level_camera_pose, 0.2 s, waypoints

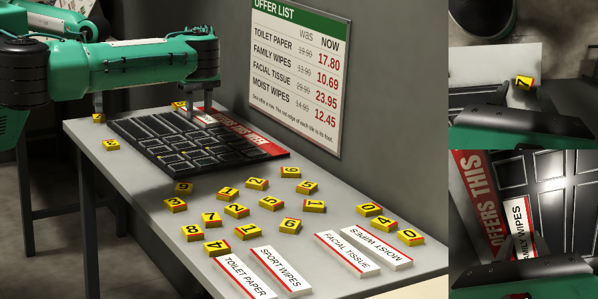R -59 662 1957, 0 100 0, -87 0 -49, 43. L -339 647 1971, 0 100 0, -24 0 97, 60. Base. Camera 695, 1 37 93, 100 -2 0
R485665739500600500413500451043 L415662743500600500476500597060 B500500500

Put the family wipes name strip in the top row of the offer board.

R485666739500600500413500451058
